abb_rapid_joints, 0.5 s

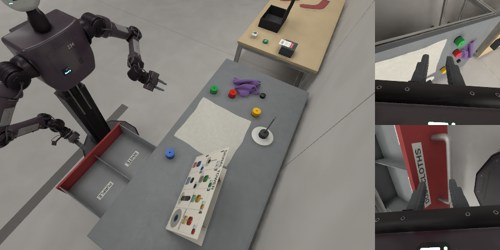R joints -4 51 -106 98 73 -29 -39, 155 -226 724, 66 0 -75, -75 0 -66, 40. L joints -1 54 -30 131 -4 -99 44, 427 309 989, 46 53 -71, -9 82 56, 30. Torso joints 812. Base. Camera 1007 -362 1937, -27 46 -85, 84 54 3
T_ROB_R: MoveAbsJ [-4.2,50.7,-105.9,98.3,72.6,-29.2,-39.2], vmax, fine, tool0;
T_ROB_R: g_MoveTo 39.9;
T_ROB_L: MoveAbsJ [-0.6,53.9,-29.6,130.9,-3.9,-98.7,43.8], vmax, fine, tool0;
T_ROB_L: g_MoveTo 30.0;
Set_torso [811.6];
Set_base [0.0,0.0,0.0];

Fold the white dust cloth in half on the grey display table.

T_ROB_R: MoveAbsJ [8.2,75.1,-99.6,129.0,44.8,-44.5,-32.7], vmax, fine, tool0;
T_ROB_R: g_MoveTo 29.9;
T_ROB_L: MoveAbsJ [-0.7,54.0,-29.6,131.0,-3.9,-98.6,44.0], vmax, fine, tool0;
Set_base [0.1,0.0,0.0];
